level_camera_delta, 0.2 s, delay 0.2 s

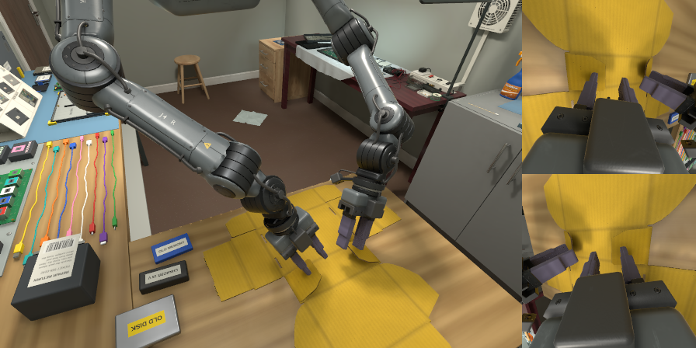R 113 535 348, 53 84 -13, -75 39 -54, 40. L 209 535 394, -23 84 -50, -88 -40 -26, 41. Base. Camera 1437, 0 64 77, 100 0 0

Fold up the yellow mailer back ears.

R506518504500500500499 L493517498500500500499 B500500500
